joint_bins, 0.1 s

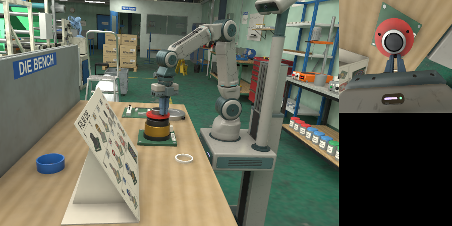R joints -5 6 27 112 -3 63 95, 408 206 142, 0 0 -100, -88 -48 0, 8. Torso joints 428. Base. Camera 499 1352 471, -10 -96 -28, -99 8 6

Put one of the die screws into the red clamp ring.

128 128 128 128 128 128 128 0 128 128 128 128
